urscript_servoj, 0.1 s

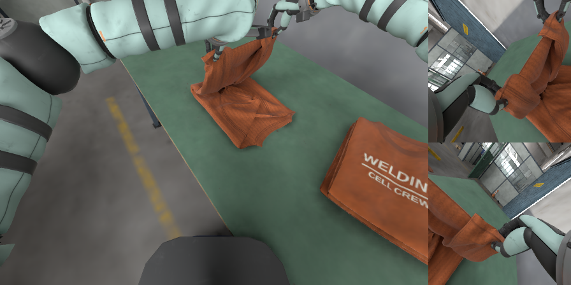R joints 104 53 -81 56 122 -49 2, 755 -186 214, 21 12 -97, 82 51 24, 2, tips 13 34 103, 18 49 105, 3 48 105. L joints 108 31 -70 84 89 -119 129, 625 0 214, 19 6 -98, -94 -29 -20, 2, tips 14 -35 102, 18 -50 105, 4 -50 105. Torso joints 170. Base. Head 0 45. Camera 189 -1 469, 53 0 -85, 0 -100 0
servoj([1.8212, 0.9319, -1.4173, 0.9740, 2.1274, -0.8486, 0.0323]) # right
rq_move(249) # right
set_thumb([0.013, 0.034, 0.103]) # right
set_index([0.018, 0.049, 0.105]) # right
set_middle([0.003, 0.048, 0.105]) # right
servoj([1.8817, 0.5343, -1.2215, 1.4635, 1.5541, -2.0765, 2.2514]) # left
rq_move(247) # left
set_thumb([0.014, -0.035, 0.102]) # left
set_index([0.018, -0.050, 0.105]) # left
set_middle([0.004, -0.050, 0.105]) # left
set_torso([0.170])
set_base([0.000, 0.000, 0.0000])
set_head([0.0006, 0.7857])

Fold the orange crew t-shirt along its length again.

servoj([1.7892, 1.0025, -1.4219, 1.0906, 2.0909, -0.7893, 0.0491]) # right
rq_move(255) # right
set_thumb([0.015, 0.048, 0.096]) # right
set_index([0.017, 0.037, 0.100]) # right
set_middle([0.004, 0.043, 0.102]) # right
servoj([1.8746, 0.5222, -1.2444, 1.5069, 1.5639, -2.0994, 2.3208]) # left
rq_move(255) # left
set_thumb([0.015, -0.048, 0.096]) # left
set_index([0.017, -0.039, 0.101]) # left
set_middle([0.004, -0.045, 0.102]) # left
set_head([0.0009, 0.7842])
